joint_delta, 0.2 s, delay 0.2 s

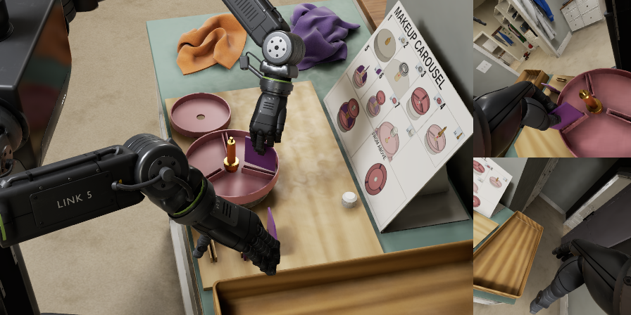R joints -4 118 16 121 95 -55 44, 463 -319 377, 0 0 -100, 100 0 0, 81, tips 13 -10 103, 18 89 104, 3 90 105, -11 90 102, -24 88 86. L joints 95 46 -116 93 132 -52 -79, 476 144 137, 0 0 -100, 24 97 0, 0, tips 12 -32 105, 20 -42 105, 5 -44 105, -8 -36 47, -18 -35 42. Torso joints 831. Base. Camera 517 -969 1205, -6 71 -70, 100 8 0

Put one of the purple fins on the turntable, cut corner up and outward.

R500500500500500500500500 L507518491533479553553501t504482493i498507497m500506497r500500500l500500500 B500500500
